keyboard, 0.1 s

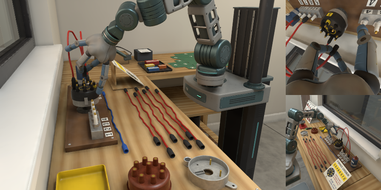R -215 223 846, -65 70 29, -48 -9 -87, 8, tips 0 -17 156, 97 0 156, 0 10 156, -97 0 156. Base. Camera 1283, -1 36 93, 100 2 0

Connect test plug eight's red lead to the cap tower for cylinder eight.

> a10 f5 w6 x8 thumb 0 -6 4 index -1 0 1 middle 0 7 5 ring 1 0 0
